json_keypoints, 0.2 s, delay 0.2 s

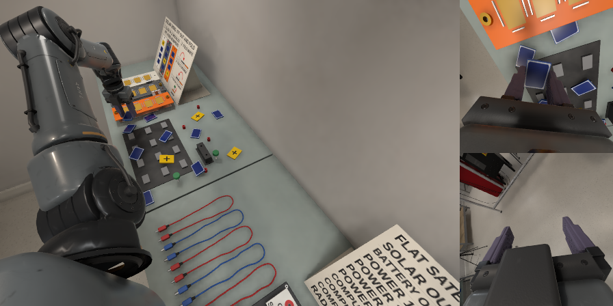R -416 -257 949, -78 -20 -59, 15 86 -49, 94. L -16 856 877, 0 -1 -100, 95 -32 0, 39. Base. Head 71 52. Camera 184 72 1463, 20 59 -78, 95 -32 0
{"right": {"points": [-322.5, -232.6, 1020.1, -424.9, -305.5, 977.2, -407.9, -207.6, 921.4]}, "left": {"points": [-15.8, 856.7, 997.0, 12.4, 846.0, 877.1, -43.7, 865.1, 876.9]}, "base": [0.0, 0.0, 0.000], "head": [1.248, 0.902]}

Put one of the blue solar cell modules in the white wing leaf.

{"right": {"points": [-322.5, -232.8, 1020.2, -424.8, -305.8, 977.2, -407.9, -207.8, 921.5]}, "left": {"points": [-19.9, 905.0, 994.1, 7.7, 904.9, 873.9, -48.7, 905.9, 874.2]}, "base": [-0.1, 0.2, 0.000]}
